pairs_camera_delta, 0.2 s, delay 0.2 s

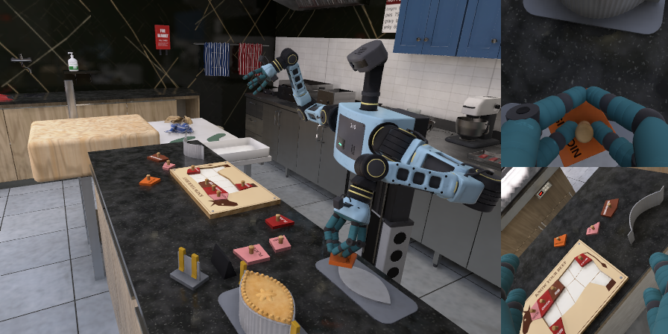R 1 -385 1652, -81 57 10, 21 12 97, 112, tips 19 -66 131, 19 66 131, -19 66 131, -19 -66 131. L 219 206 877, -36 93 5, -62 -28 73, 0, tips 19 8 131, 19 -5 131, -19 -13 131, -19 13 131. Base. Camera 612, 3 -94 -34

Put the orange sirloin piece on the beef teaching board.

R: position x=-1 y=+0 z=+0 rotation rx=+0.0 ry=-0.1 rz=+0.0 | L: position x=-58 y=-36 z=+95 rotation rx=+0.6 ry=-7.5 rz=-2.2 grip=+1 thumb thumb_x=+0 thumb_y=-2 thumb_z=-1 index index_x=+0 index_y=+4 index_z=-2 middle middle_x=+0 middle_y=+5 middle_z=-2 ring ring_x=+0 ring_y=-5 ring_z=-2 | base forward=+0 left=+0 turn_left=+0.0
